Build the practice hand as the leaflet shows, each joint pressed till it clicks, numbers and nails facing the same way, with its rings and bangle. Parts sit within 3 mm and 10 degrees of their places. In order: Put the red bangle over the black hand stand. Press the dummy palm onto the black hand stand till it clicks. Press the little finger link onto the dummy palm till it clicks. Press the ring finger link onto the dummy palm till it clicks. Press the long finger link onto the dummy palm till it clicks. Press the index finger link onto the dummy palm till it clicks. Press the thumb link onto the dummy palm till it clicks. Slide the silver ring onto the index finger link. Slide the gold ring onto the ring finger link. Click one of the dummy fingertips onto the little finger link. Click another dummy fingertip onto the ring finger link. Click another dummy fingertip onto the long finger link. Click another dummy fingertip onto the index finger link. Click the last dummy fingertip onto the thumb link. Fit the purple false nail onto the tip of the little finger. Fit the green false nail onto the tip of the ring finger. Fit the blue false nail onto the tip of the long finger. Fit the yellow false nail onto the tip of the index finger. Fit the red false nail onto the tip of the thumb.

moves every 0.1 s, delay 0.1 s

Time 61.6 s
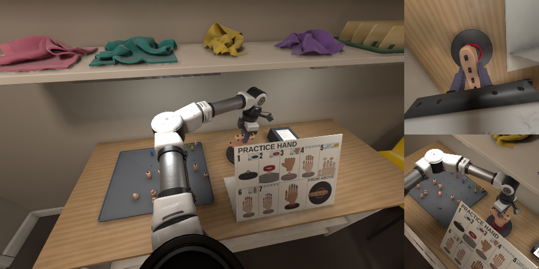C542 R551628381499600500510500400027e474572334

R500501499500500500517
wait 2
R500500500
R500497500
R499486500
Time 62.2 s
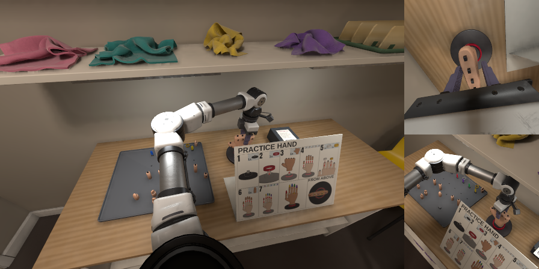C542 R551628381499600500510500400044e474572334

R497476500500499500500
R492474499500493499500
R487479496500486498500
R481487494501476497500
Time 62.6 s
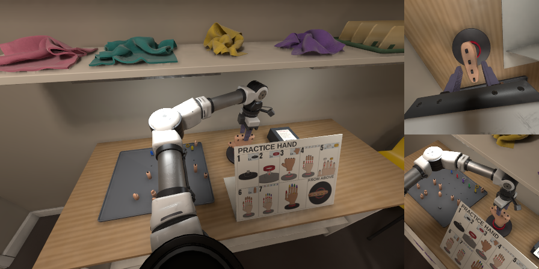C542 R549619380500600500517500401044e471567333

R477494493502468496500
R475498492502464495500
R475501492502464495486
R474504492503464497500
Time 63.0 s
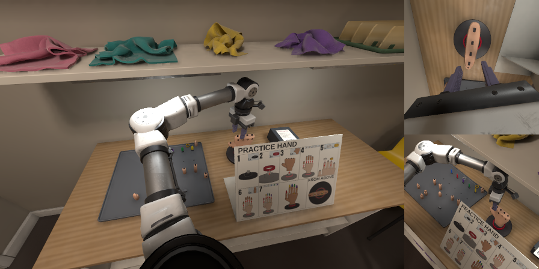C542 R541617378504600504553501416044e461566329

R474506492504464498500
R475508491505464499500e475499485
R475510491505464499500
R474511491505464499500
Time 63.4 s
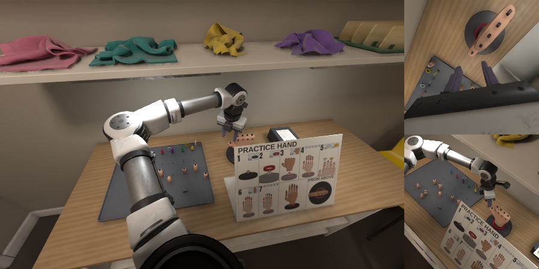C542 R528619374503599514592502460044e446564321

R474511491505463499500
R474511491505463499500
R474510491505464500500
R474511490504464500500
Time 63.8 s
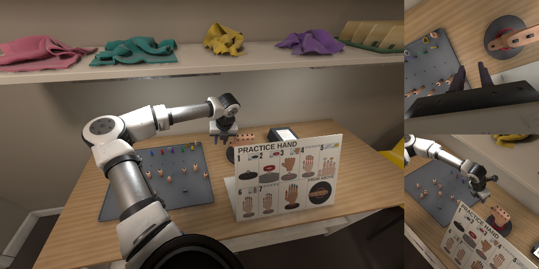C542 R517624370495598521599502513030e439562315

R474510490504464501500
R473510489504464503500
R473510489503464504500e496500497
R473511488502463505500e499502500
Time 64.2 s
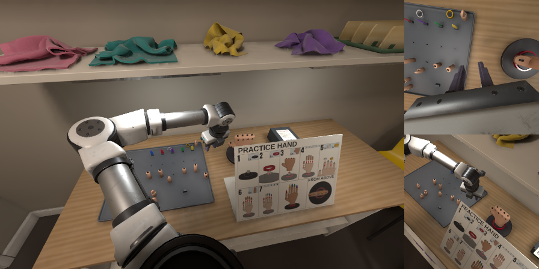C542 R507628367484596522583501556030e437561313

R473511488502463505500
R473510488502464505500
R473510487502464505500
R474511487502464505500
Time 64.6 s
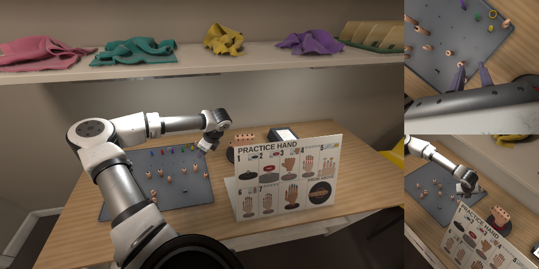C542 R496632362468594512543503590030e436562312

R475511487502465505500
R475513487502471504500
R475514487501479503500
R477515489501489502500
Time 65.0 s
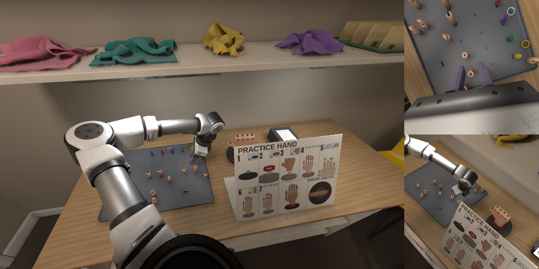C542 R484638355459591496491500600030e433564310

R481513491
R489509495500500500500
R496503499
hold
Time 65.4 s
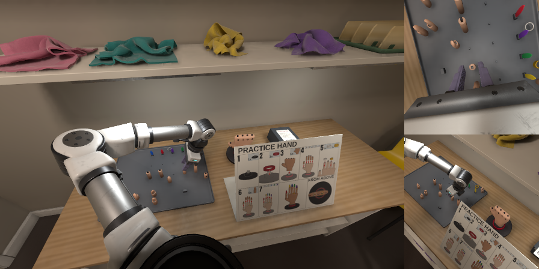C542 R477643353458591494485500599030e430565307

hold
hold
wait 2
R499507499
R498514499
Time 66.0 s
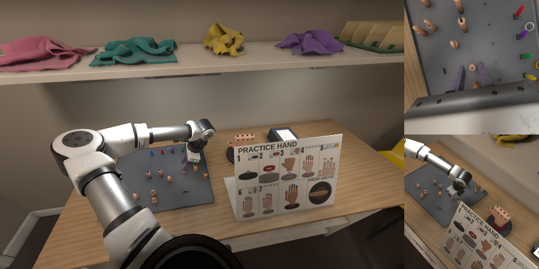C542 R477643352458591494485500599030e430566307

R499517499
R500516500
R500515500
R500514500
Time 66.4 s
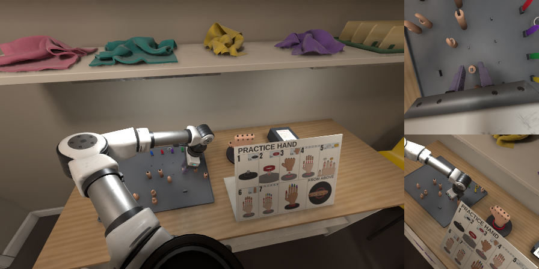C542 R476650352458591494485500599030e430568307

R500509500
hold
hold
R501499500500500500470
hold
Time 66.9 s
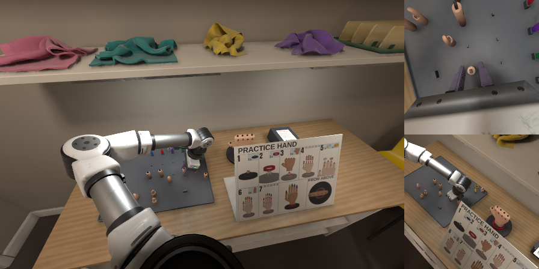C542 R476653352458591494485500599030e430570308

R500500500
hold
hold
hold
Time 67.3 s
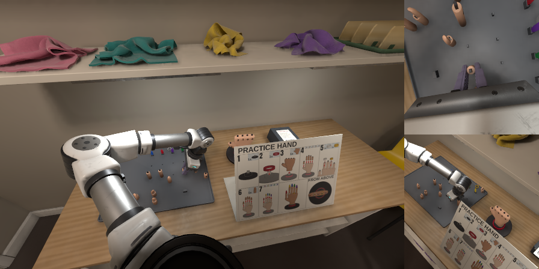C542 R476653352458591494485500599015e430570308

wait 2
R500494500
R500489500
R500491500
R500496501500501500500
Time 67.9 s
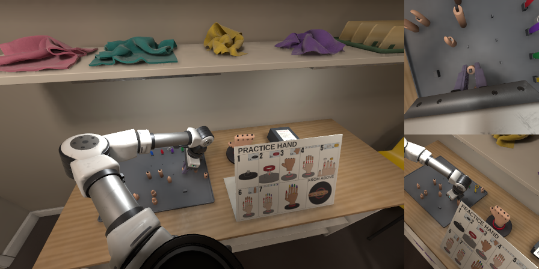C542 R477650352458591494485500599015e430569307

R504491503500507500500
R509482506500515500500
R515479509500525500500
R520481511500533500500
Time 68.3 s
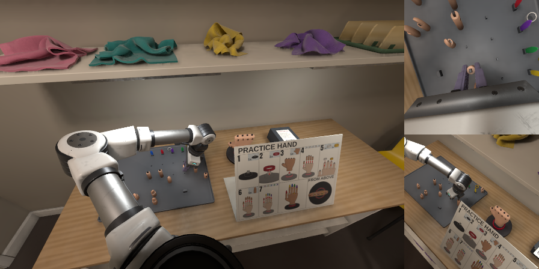C542 R479645354458591500500500600015e431564308

R520480512500536500500
R518478511500536500500
R520480511500536500500
R523483512500537499500
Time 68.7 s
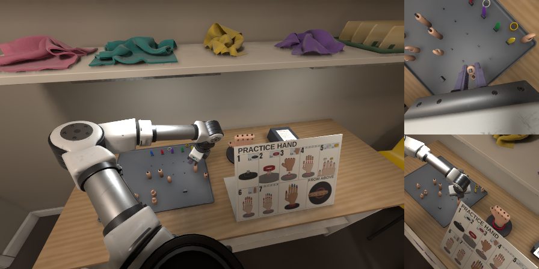C542 R487636359463591521550500586015e431558306

R526486513500537499500
R527487513500536499500
R528488512501536500500
R529488512501536500500
